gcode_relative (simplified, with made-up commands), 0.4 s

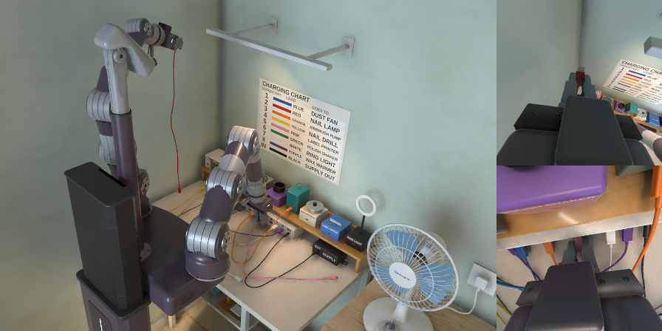R 502 -13 32, 24 -1 -97, -1 -100 0, 15. L 376 319 675, 87 28 -42, 26 -96 -10, 15. Base. Camera -642 -956 1154, 64 57 -51, 69 -73 4

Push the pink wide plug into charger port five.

T1 G91 G1 X2.0 Y-0.4 Z0.2 A0.0 B0.0 C0.0 S0.0
T2 G91 G1 X-0.1 Y0.0 Z0.0 A0.0 B0.0 C0.0 S0.0
